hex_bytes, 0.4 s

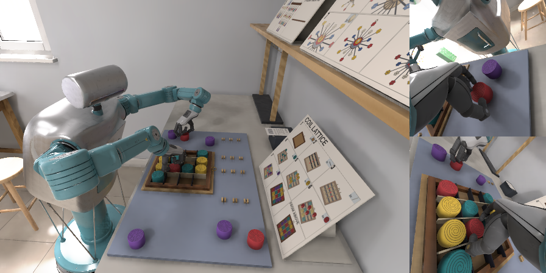R -116 573 717, 0 100 1, 75 -1 66, 25, tips 17 19 107, 16 75 108, 6 45 63. L -98 579 996, 0 100 0, 75 0 67, 26, tips 16 -18 107, 16 -75 108, 6 -43 74. Base. Camera 616, 1 51 86, 100 -1 0

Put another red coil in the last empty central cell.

7907FC7587FF800855AAD7F67CB81D7F383E81B8007F3834800800800800800800E548117C27D981384B7E68007FF7C8800800800
